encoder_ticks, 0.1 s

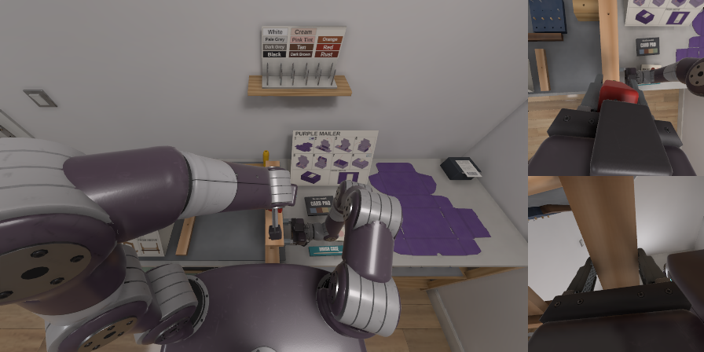R joints 17 71 52 63 -106 -88 -6, 324 -47 141, 2 100 0, -100 2 0, 70. L joints -55 -4 9 129 -41 30 74, 315 -46 437, 48 -11 -87, -23 -97 0, 46. Torso joints 855. Base. Head -1 53. Camera 15 -2 923, 60 -1 -80, -2 -100 0
2246,2855,2637,2768,842,1046,1982,70,1425,1997,2152,3512,1585,2389,2894,46,855,0,0,2048,2033,2651

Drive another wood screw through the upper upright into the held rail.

2247,2852,2638,2771,841,1047,1982,59,1427,2003,2160,3514,1583,2377,2899,37,854,0,0,2048,2034,2651
